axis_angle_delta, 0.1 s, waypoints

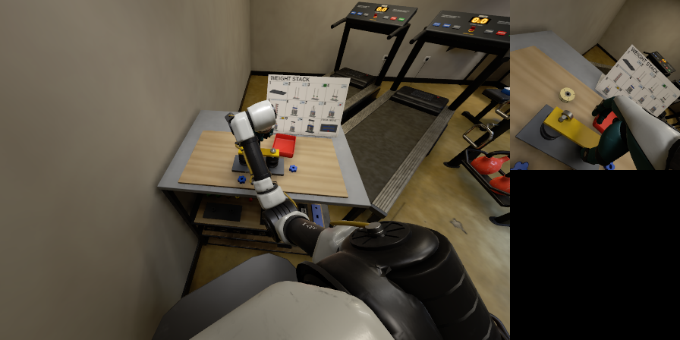R 531 -312 1038, 0 0 -100, 82 -57 0, 56, tips 15 9 125, 23 86 126, 6 74 123, -10 40 66, -21 39 60. Base. Head -28 49. Camera 64 -40 1506, 57 -31 -76, -47 -88 0

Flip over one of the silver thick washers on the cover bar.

position: 0.0 0.0 0.0; rotation: -0.09 0.09 0.99 0.5; gripper: 7.1; thumb: 0.0 -2.2 -0.3; index: -0.8 2.0 -0.3; middle: 0.0 -3.1 -4.7; ring: 0.0 0.0 0.0; little: 0.0 0.0 0.0
base: 0.0 0.0 0.1
head: 0.9 -0.2
